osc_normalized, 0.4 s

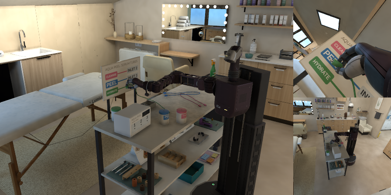R 522 -516 1123, 50 -71 -49, 45 -27 85, 8, tips 13 31 103, 20 52 105, 5 50 104, -9 36 47, -18 35 43. Base. Camera 1338 1076 1713, -49 -80 -35, -85 52 0

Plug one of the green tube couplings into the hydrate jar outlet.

[0.119, -0.073, 0.154, -0.612, -0.076, 0.297, 1.00, 0.000, 0.000, 0.000, 0.000, 0.000, 0.000, 0.000, 0.000, 0.000, 0.000, 0.000, 0.000, 0.000, 0.000, 0.000, 0.000, 0.000, 0.000]
